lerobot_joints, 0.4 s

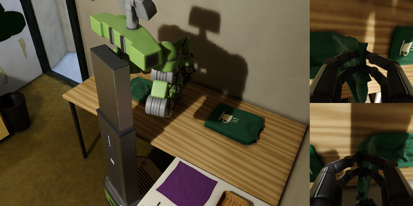R joints -37 -42 77 88 121 150 47, 339 9 226, 10 15 -98, -35 93 10, 1, tips 18 -9 143, 18 7 143, -18 10 144, -18 -8 143. L joints -8 -11 80 45 139 138 -111, 527 85 224, 7 -18 -98, 33 -92 19, 3, tips 18 9 143, 18 -9 143, -18 -7 143, -18 10 143. Torso joints 771. Base. Camera -608 -1089 1305, 45 63 -64, 81 -58 0
{"right_j1.pos": -37.4, "right_j2.pos": -42.1, "right_j3.pos": 77.5, "right_j4.pos": 88.0, "right_j5.pos": 121.4, "right_j6.pos": 149.8, "right_j7.pos": 46.9, "right_grip.pos": 0, "right_thumb_x.pos": 18.4, "right_thumb_y.pos": -9.4, "right_thumb_z.pos": 143.4, "right_index_x.pos": 18.4, "right_index_y.pos": 7.2, "right_index_z.pos": 142.6, "right_middle_x.pos": -18.4, "right_middle_y.pos": 9.7, "right_middle_z.pos": 144.2, "right_ring_x.pos": -18.4, "right_ring_y.pos": -8.0, "right_ring_z.pos": 142.8, "left_j1.pos": -8.0, "left_j2.pos": -11.3, "left_j3.pos": 79.6, "left_j4.pos": 45.2, "left_j5.pos": 138.5, "left_j6.pos": 137.5, "left_j7.pos": -110.6, "left_grip.pos": 2, "left_thumb_x.pos": 18.2, "left_thumb_y.pos": 9.1, "left_thumb_z.pos": 143.4, "left_index_x.pos": 18.4, "left_index_y.pos": -9.4, "left_index_z.pos": 142.9, "left_middle_x.pos": -18.4, "left_middle_y.pos": -7.2, "left_middle_z.pos": 142.5, "left_ring_x.pos": -18.4, "left_ring_y.pos": 9.6, "left_ring_z.pos": 143.3, "t1.pos": 771.1, "forward.pos": 0.0, "left.pos": 0.0, "turn_left.pos": 0.0}

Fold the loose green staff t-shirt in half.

{"right_j1.pos": -37.5, "right_j2.pos": -42.0, "right_j3.pos": 77.5, "right_j4.pos": 87.9, "right_j5.pos": 121.3, "right_j6.pos": 149.9, "right_j7.pos": 46.9, "right_grip.pos": 0, "right_thumb_x.pos": 18.4, "right_thumb_y.pos": 17.6, "right_thumb_z.pos": 126.3, "right_index_x.pos": 18.4, "right_index_y.pos": -29.9, "right_index_z.pos": 114.6, "right_middle_x.pos": -18.4, "right_middle_y.pos": -31.4, "right_middle_z.pos": 113.8, "right_ring_x.pos": -18.4, "right_ring_y.pos": 30.8, "right_ring_z.pos": 114.6, "left_j1.pos": -7.9, "left_j2.pos": -11.3, "left_j3.pos": 79.6, "left_j4.pos": 45.2, "left_j5.pos": 138.7, "left_j6.pos": 137.5, "left_j7.pos": -110.6, "left_grip.pos": 0, "left_thumb_x.pos": 18.1, "left_thumb_y.pos": -18.1, "left_thumb_z.pos": 126.1, "left_index_x.pos": 18.4, "left_index_y.pos": 28.3, "left_index_z.pos": 116.0, "left_middle_x.pos": -18.4, "left_middle_y.pos": 28.5, "left_middle_z.pos": 116.3, "left_ring_x.pos": -18.4, "left_ring_y.pos": -28.9, "left_ring_z.pos": 115.6, "t1.pos": 771.1, "forward.pos": -27.6, "left.pos": 77.8, "turn_left.pos": 0.0}
